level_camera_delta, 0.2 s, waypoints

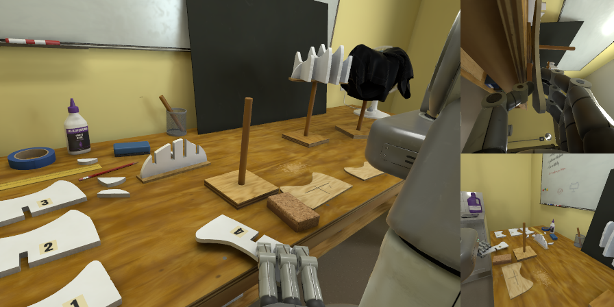R 105 337 365, 4 -11 99, 0 -99 -11, 4, tips 0 -17 175, 30 11 178, 0 10 177, -30 9 178. Camera 359, 2 37 93, 100 -6 0

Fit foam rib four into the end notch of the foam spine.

R497474501499500500496t500511496i500494497m500496499r500494497
